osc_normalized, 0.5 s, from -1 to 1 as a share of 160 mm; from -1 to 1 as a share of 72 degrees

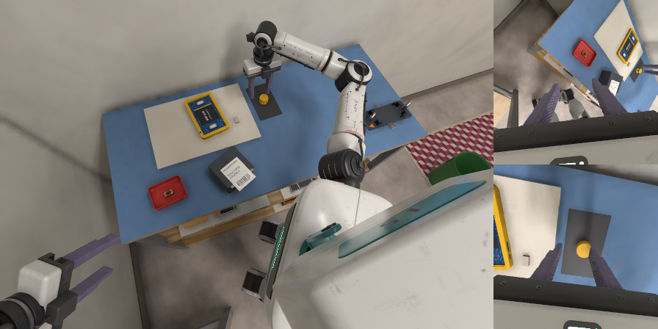R 368 -569 919, 1 0 -100, -76 -65 -1, 58. L 500 140 1131, 1 -50 -86, 2 -86 50, 70. Base. Camera 217 52 1675, 11 -37 -92, -94 -33 1

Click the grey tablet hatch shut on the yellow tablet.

[-0.106, -0.048, 0.001, 0.000, 0.000, 0.000, 0.10, 0.000, 0.000, 0.000, 0.000, 0.000, 0.000, -0.09, 0.000, 0.000, 0.000]
